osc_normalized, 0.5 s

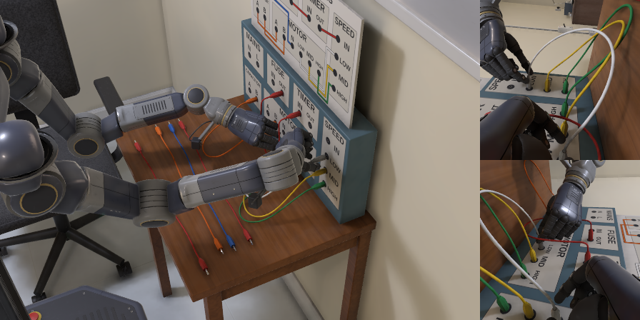R 665 -196 162, 77 4 -64, -2 100 4, 10, tips 15 29 124, 15 64 125, 6 44 74, -10 40 66, -21 39 59. L 662 -32 72, 77 -22 -60, -1 94 -35, 9, tips 15 -29 124, 15 -64 125, 6 -43 74, -10 -40 66, -22 -39 59. Base. Camera 137 -1064 1120, 27 67 -69, 91 -41 -3

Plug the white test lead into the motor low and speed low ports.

[0.000, 0.000, 0.000, 0.000, 0.000, 0.000, 0.99, 0.001, 0.033, 0.000, 0.008, -0.048, 0.001, 0.000, 0.000, 0.000, 0.000, 0.000, 0.000, 0.000, 0.000, 0.000, 0.000, 0.000, 0.000, 0.000, 0.000, 0.000, 0.82, 0.000, 0.000, 0.000, 0.000, 0.000, 0.000, 0.000, 0.000, 0.000, 0.000, 0.000, 0.000, 0.000, 0.000, 0.000, 0.000, 0.000, 0.000]
